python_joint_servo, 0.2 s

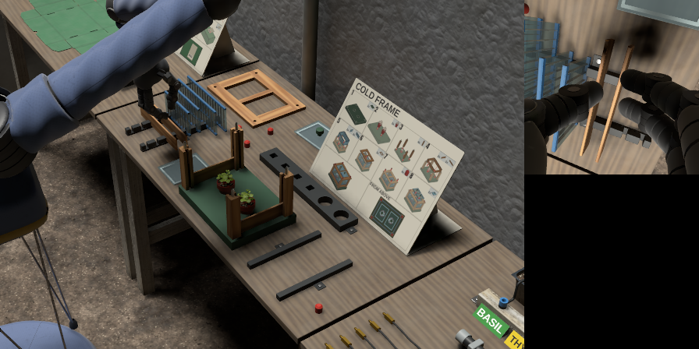R joints 117 11 -110 123 -69 1 9, 614 77 919, 25 -1 -97, -95 -19 -25, 15, tips 0 -20 177, 15 18 178, -15 18 178. Torso joints 595. Base. Camera -245 -1785 2237, 43 67 -61, 84 -54 -1
arm.servo_j([2.044, 0.187, -1.924, 2.145, -1.204, 0.013, 0.160])
arm.gripper.move(0.015)
arm.move_thumb(0.000, -0.020, 0.177)
arm.move_index(0.015, 0.018, 0.178)
arm.move_middle(-0.015, 0.018, 0.178)
torso.move(0.595)
base.move(0.000, 0.000, 0.000)

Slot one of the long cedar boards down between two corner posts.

arm.servo_j([2.002, 0.091, -1.920, 2.087, -1.208, -0.038, 0.316])
torso.move(0.596)
